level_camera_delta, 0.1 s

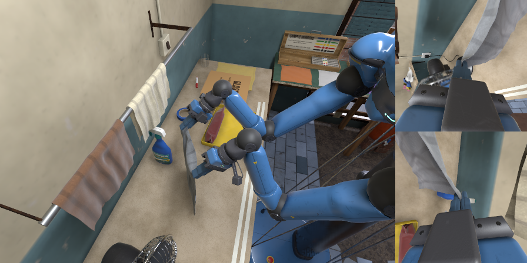R -63 645 595, -69 69 -24, -69 -72 -8, 6. L -9 645 374, -71 70 -10, 66 71 24, 2. Base. Camera 1845, -1 75 66, 100 1 0

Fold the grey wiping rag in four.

R504506501500500500494 L505508501500500500498 B500500500
